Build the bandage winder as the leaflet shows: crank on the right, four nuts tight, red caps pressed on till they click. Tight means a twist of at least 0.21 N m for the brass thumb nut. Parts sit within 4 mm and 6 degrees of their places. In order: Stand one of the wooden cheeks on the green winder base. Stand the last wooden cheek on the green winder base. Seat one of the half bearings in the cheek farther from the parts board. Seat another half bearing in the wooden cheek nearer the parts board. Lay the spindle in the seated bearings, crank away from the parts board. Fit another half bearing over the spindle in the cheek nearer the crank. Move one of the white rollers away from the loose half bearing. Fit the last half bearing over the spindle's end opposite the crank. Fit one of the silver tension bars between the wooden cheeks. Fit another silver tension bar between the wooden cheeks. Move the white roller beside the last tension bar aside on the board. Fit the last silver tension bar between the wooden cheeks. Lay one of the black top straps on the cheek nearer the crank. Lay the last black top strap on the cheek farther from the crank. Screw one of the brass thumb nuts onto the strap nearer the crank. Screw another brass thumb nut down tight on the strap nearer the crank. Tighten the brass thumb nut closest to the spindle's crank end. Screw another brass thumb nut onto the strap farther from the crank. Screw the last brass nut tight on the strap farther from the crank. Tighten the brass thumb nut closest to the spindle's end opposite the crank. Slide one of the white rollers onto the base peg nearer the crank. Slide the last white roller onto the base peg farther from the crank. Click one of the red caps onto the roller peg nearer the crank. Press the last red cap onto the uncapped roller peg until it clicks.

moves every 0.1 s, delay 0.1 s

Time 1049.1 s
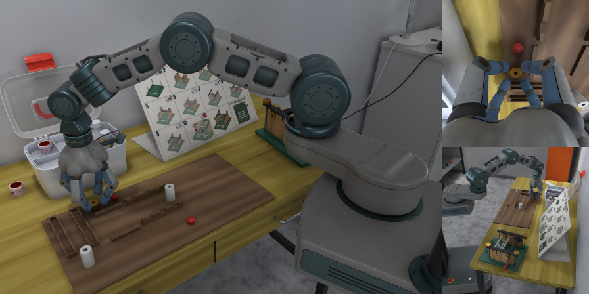C532 R419648429500600500487500401038t500471657i528500658m500528657r471500657e483551424

R501508500
hold
hold
hold
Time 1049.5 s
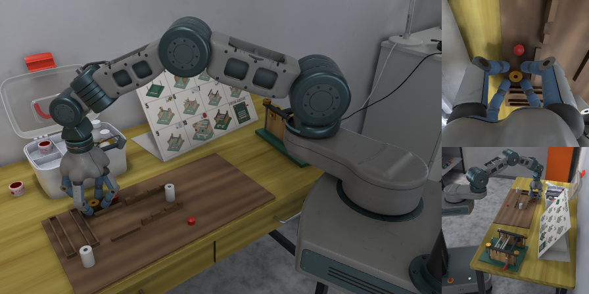C532 R419651429500600500489500401038t500471657i528500657m500528657r471500657e483553424

Rt500505500i495500500m500496500r505500500
hold
Rm500495500r505500500
Rt500505500i495500500m500495500r505500500
Rt500501500i499500500m500499500r501500500
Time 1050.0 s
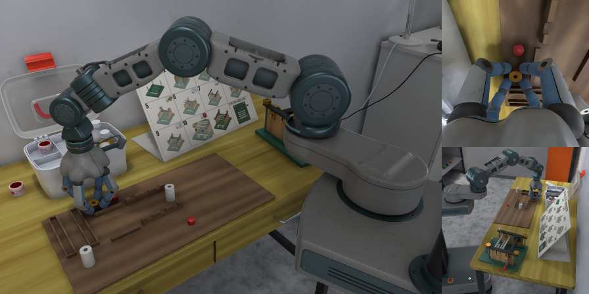C532 R419651429500600500489500401029t500476657i524500657m500524657r476500657e483553424

Rt500504498i493500497m500494497r507500497
Rt500507497i488500495m500489495r512500495
R500501500t500509496i485500493m500485493r515500493
Rm500487494
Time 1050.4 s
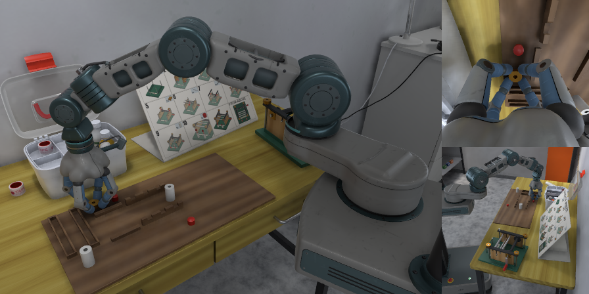C532 R419652429500600500489500401022t500480656i520500656m500521656r479500656e483553424

hold
hold
R500494500
R500487500
R504483502e508491503
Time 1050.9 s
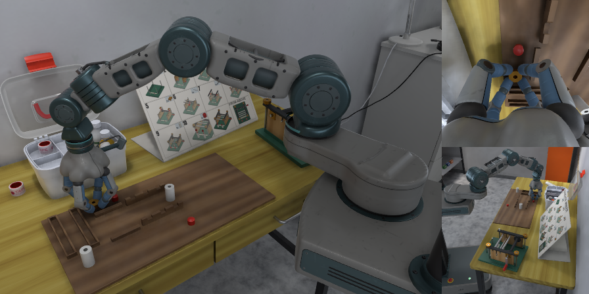C532 R419651429500600500489500401022t500480656i520500656m500521656r480500656e483552424

R510483505
R522486511500499500500
R534490515
R545491520
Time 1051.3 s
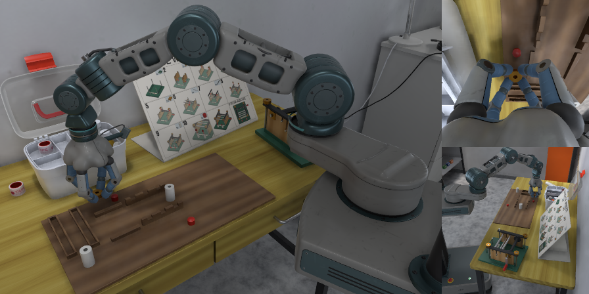C532 R424644431500600500489500401022t500480656i520500656m500521656r480500656e488546426

R552489523
R556488525500499499500
R556489525500498499500
R556489525
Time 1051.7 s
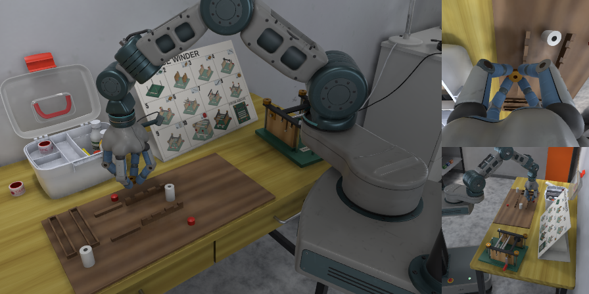C532 R445640441499600501490500401022t500480656i520500656m500521656r480500656e504534433

R556489525499499499500
R556488525499498499500
R556488525
R556489525500499499500
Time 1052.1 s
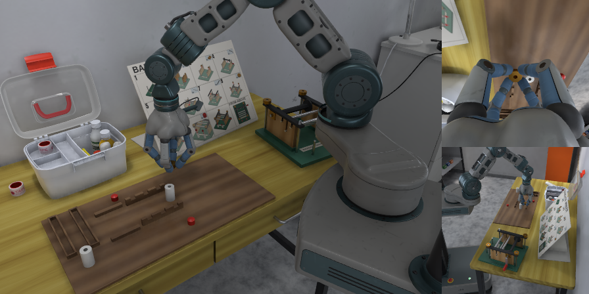C532 R469635451499600500493500400022t500480656i520500656m500521656r480500656e523523439

R556489525500499499500e546487509
R555489525500498499500
R556489525
R555489524500499499500
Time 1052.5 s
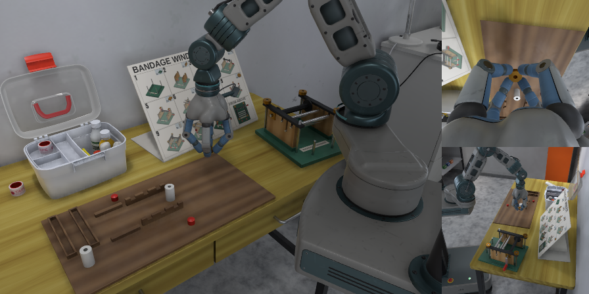C532 R494630462499600500495500400022t500480656i520500656m500521656r480500656e543516443

R555489525500499499500
R556489525500498499500
R556489525
R555488525500499500500
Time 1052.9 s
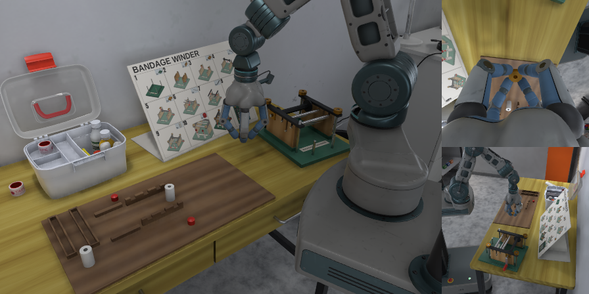C532 R518626472500600500497500400022t500480656i520500656m500521656r480500656e562512443

R555488525
R554489524500499499500
R551490523
R543492519
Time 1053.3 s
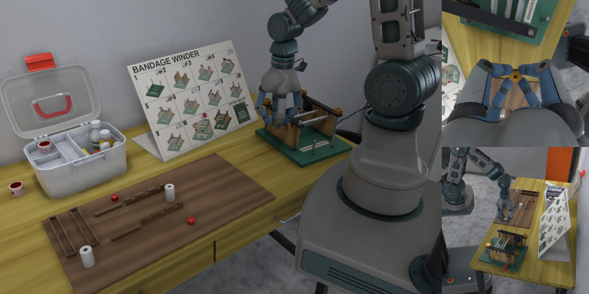C532 R542621483499600500499500400022t500480656i520500656m500521656r480500656e578509441

R535494515
R522501510
R511508506
R504507502
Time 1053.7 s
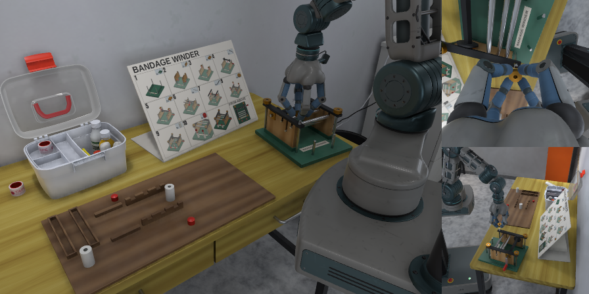C532 R557619489500600500499500400022t500480656i520500656m500521656r480500656e586509440

hold
hold
hold
hold
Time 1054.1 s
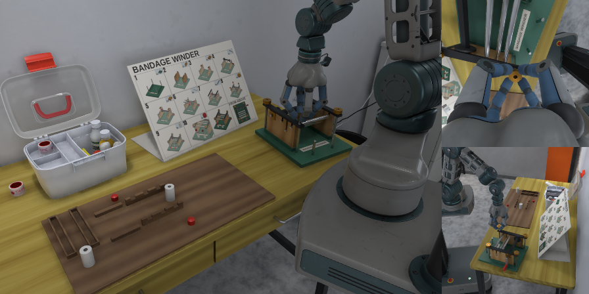C532 R558621490500600500499500400022t500480656i520500656m500521656r480500656e586509441

R500500500
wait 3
R499502501499499500500
R499503501
R499502501
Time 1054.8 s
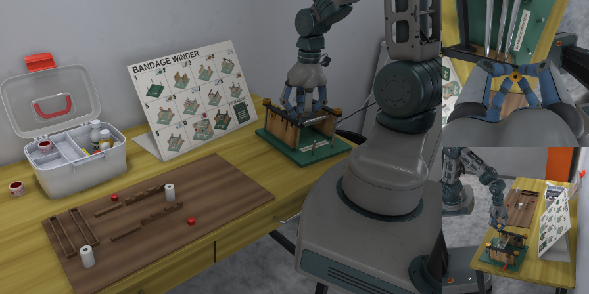C532 R558621490500600500499500400022t500480656i520500656m500521656r480500656e585510442

hold
hold
hold
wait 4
R500502500
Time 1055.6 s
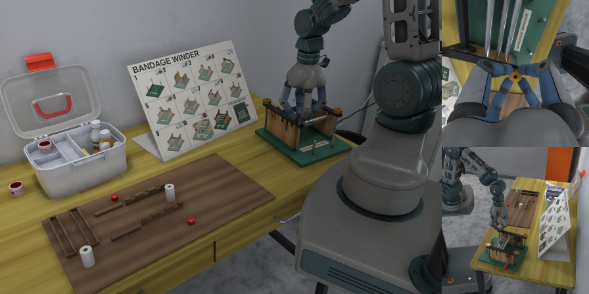C532 R558622490500600499500499400022t500480656i520500656m500521656r480500656e585510443

R500504499500501501500
R500504499
R501503500
hold
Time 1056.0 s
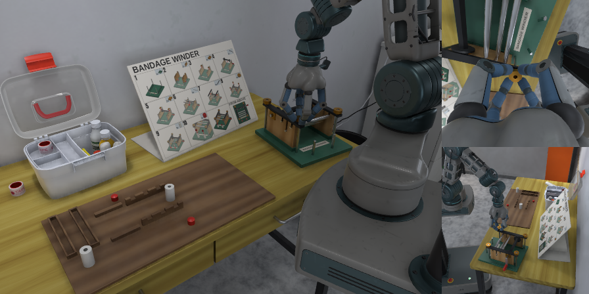C532 R558623490499600499499499400022t500480656i520500656m500521656r480500656e585510443

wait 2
R499501500
R499503500
R500503500
R500502500500504500500
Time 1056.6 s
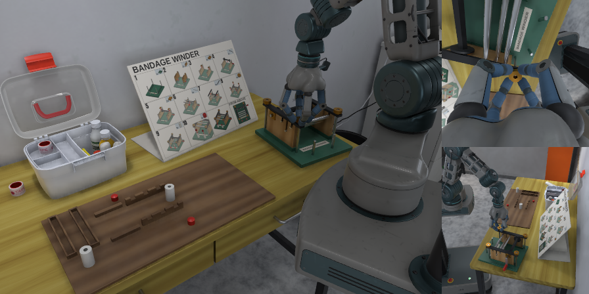C532 R558624490499600499499499400022t500480656i520500656m500521656r480500656e584510444

R500501500500523500500
R500501499500544500500e500500500
R500501499500554499500
R500501499500556500500
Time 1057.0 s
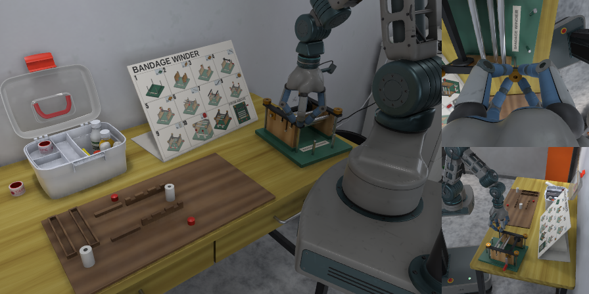C532 R558624490499600500466499406022t500480656i520500656m500521656r480500656e584510444

R500501499500556500500
R500501499500556500500
R500501499499556500500
R500501499499556500500e498500501
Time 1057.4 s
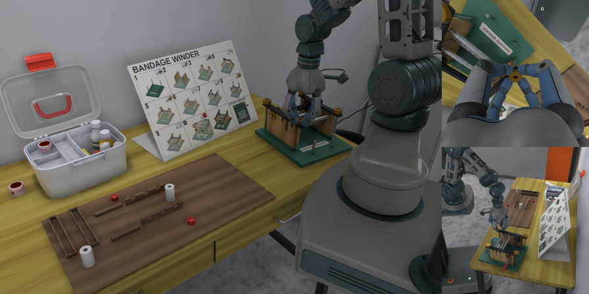C532 R558624490499600501408500462022t500480656i520500656m500520656r479500656e583509444

R500501500500556500500
R500501500500556500500
R499501500500556500500
R499501500500556500500
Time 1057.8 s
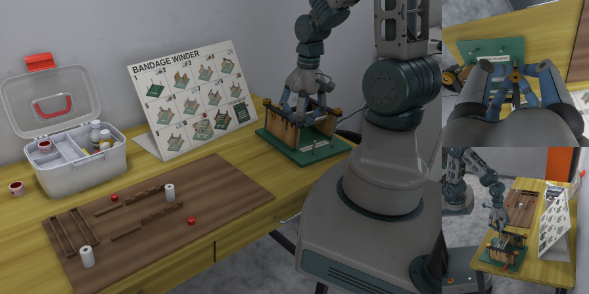C532 R558625490500600501406499533022t500480656i520500656m500521656r480500656e581509444

R500501500500556500500
R500500500499556500500e497499502
R500500500500556500500
R500501500500556500500
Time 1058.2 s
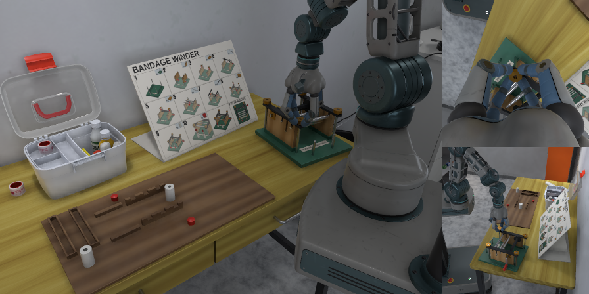C532 R558625490500600500471500596022t500480656i520500656m500521656r479500656e579508444

R500501500500556500500
R500500500500556500500
R500500500500556500500
R500500500500556500500e495500499
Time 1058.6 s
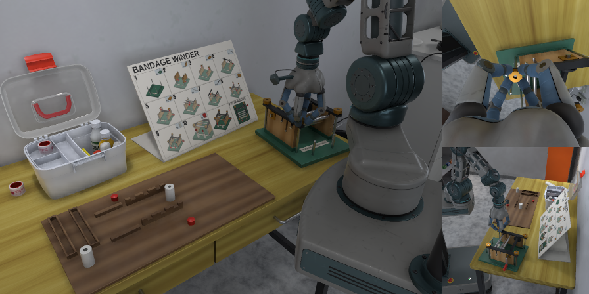C532 R558625490500600500552500586022t500480656i520500656m500521656r480500656e576508443

R500500500500556500500
R500500499500556500500
R500500499500556500500i487499494m500489495r513499494
R500500499500555500500
